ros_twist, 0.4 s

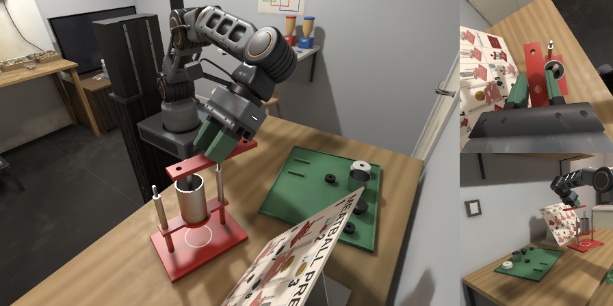R 538 -333 282, -22 -66 -72, -95 32 0, 32. Base. Camera 810 -605 545, -52 62 -58, 78 62 -4

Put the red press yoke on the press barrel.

twist: {linear: {x: -0.118, y: -0.056, z: -0.017}, angular: {x: 0.00, y: -0.01, z: -0.01}}
gripper: {position: 0.000}
cmd_vel: {linear: {x: 0.000, y: 0.000}, angular: {z: 0.000}}
